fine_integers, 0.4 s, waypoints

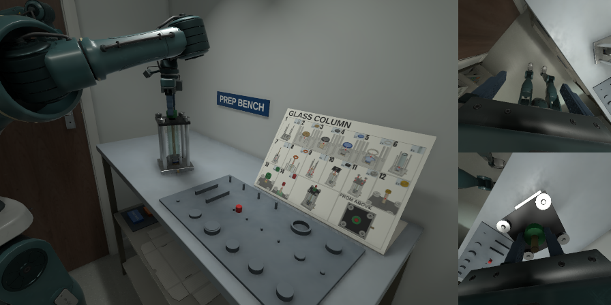R 513 -244 233, 0 0 -100, 95 32 0, 39. L 393 137 338, 0 0 -100, 0 -100 0, 110. Base. Camera -299 -676 412, 91 22 -36, 25 -97 3
51319,-24441,23296,-18354,-25438,-36,3868,39297,13746,33845,31413,19,5,11000,0,0,0

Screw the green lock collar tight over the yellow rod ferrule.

51317,-24445,23196,-18465,-25357,-36,5268,39310,13740,33836,31414,18,1,11000,-7,-1,0
